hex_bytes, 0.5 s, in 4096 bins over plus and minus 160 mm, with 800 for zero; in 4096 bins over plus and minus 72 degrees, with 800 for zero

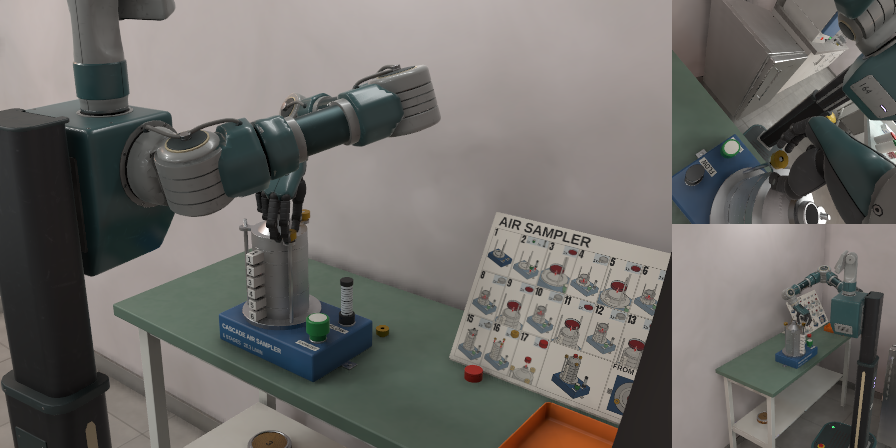R -91 513 1333, 0 100 1, -38 1 -92, 38, tips 15 20 124, 24 73 125, 7 74 125, -10 41 65, -22 39 59. Base. Camera 772, 0 35 94, 100 1 0

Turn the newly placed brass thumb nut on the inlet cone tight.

7EE7FB7FB7FF7F01FB9958008008008008008008008008008007F580D800800800800800800
